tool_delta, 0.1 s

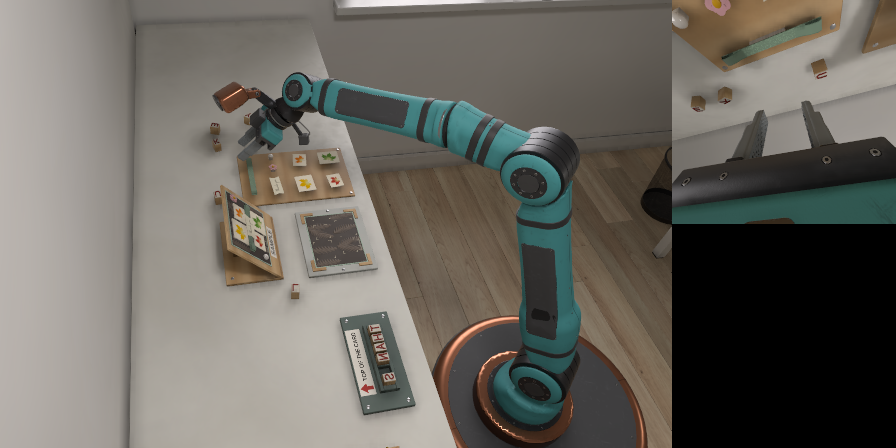R -153 972 1089, -65 76 -6, 9 0 -100, 44. Base. Camera 1907, 6 75 66, 100 -8 0

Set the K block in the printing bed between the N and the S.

R482440525488500486500 B500500500
